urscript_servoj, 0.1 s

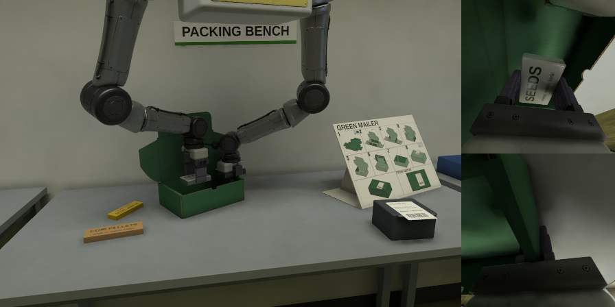R joints 4 13 -57 74 12 -65 41, 261 -70 831, 0 0 -100, 20 -98 0, 9. L joints 9 22 -68 93 17 -76 -14, 246 73 903, 0 1 -100, -98 -20 0, 57. Torso joints 678. Base. Camera -803 417 1245, 88 -40 -24, -42 -91 -3
servoj([0.0750, 0.2252, -1.0013, 1.2835, 0.2053, -1.1392, 0.7148]) # right
rq_move(229) # right
servoj([0.1567, 0.3833, -1.1941, 1.6160, 0.2934, -1.3303, -0.2360]) # left
rq_move(99) # left
set_torso([0.678])
set_base([0.000, 0.000, 0.0000])

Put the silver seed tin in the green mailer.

servoj([0.0749, 0.2246, -1.0014, 1.2831, 0.2042, -1.1388, 0.7155]) # right
rq_move(232) # right
servoj([0.1529, 0.3349, -1.2019, 1.4385, 0.2858, -1.1922, -0.2683]) # left
rq_move(111) # left
set_base([0.000, 0.000, -0.0002])
